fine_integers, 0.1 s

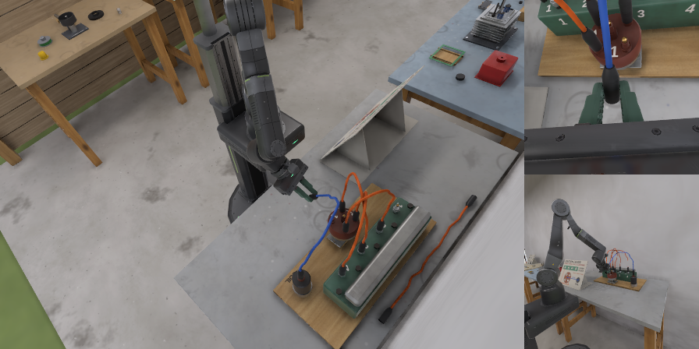R 461 -160 1032, 63 24 -74, 18 -97 -17, 19. Base. Camera 873 -585 1976, -50 32 -80, 68 72 -14
46103,-16044,103226,-27326,-1663,-10183,1868,0,0,0

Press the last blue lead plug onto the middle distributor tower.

48186,-16226,104372,-26116,-3324,-11255,0,12,16,-2
